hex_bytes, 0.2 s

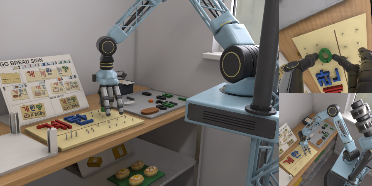R -143 423 1378, 0 100 1, 44 1 -90, 41, tips 0 -34 175, 30 108 169, 0 31 178, -30 109 169. Camera 490, 1 25 97, 100 -3 0

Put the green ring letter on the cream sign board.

7D9818878800800800D33800800800800800800800800800800800800
